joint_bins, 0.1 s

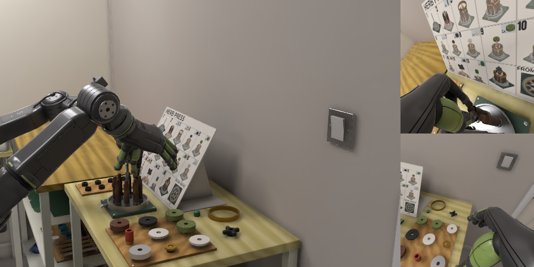R joints 49 104 -10 93 -62 83 -155, 357 -467 284, 12 45 -88, 98 -19 4, 96, tips 15 -12 123, 21 106 124, 4 106 125, -13 107 122, -28 104 102. L joints 110 -4 -100 71 81 -105 119, 526 -29 101, 0 -1 -100, -64 -77 1, 2, tips 15 -34 124, 16 -55 126, 6 -46 63, -10 -43 56, -22 -42 51. Torso joints 291. Base. Camera -75 -1425 614, 50 83 -24, 86 -52 0

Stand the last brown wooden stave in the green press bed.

138 119 113 125 126 124 127 255 128 128 128 128 128 128 128 128 128 128 128 128 128 128 128 128 128 128 128 128 128 128 0 128 128 128 128 128 128 128 128 128 128 128 128 128 128 128 128 128 128 128
